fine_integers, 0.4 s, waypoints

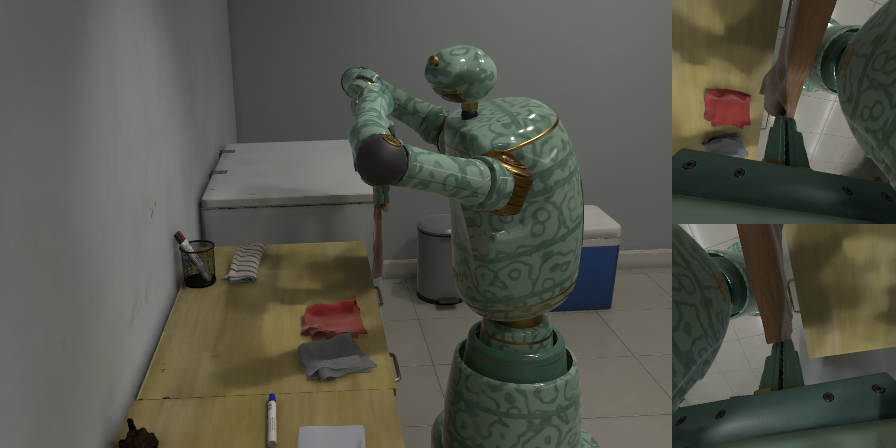R 345 -108 1006, -10 -1 -99, 99 -1 -10, 2. L 347 102 1004, -11 1 -99, -99 1 11, 2. Base. Camera 501 1654 1482, -3 -94 -33, -100 4 -3
34501,-10823,100599,-21795,-21637,1168,179,34750,10221,100363,21573,-21767,-1316,191,0,0,0

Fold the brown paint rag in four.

32181,-10752,98236,-21697,-21542,1300,280,32490,10212,98088,21485,-21662,-1471,289,0,3,-4
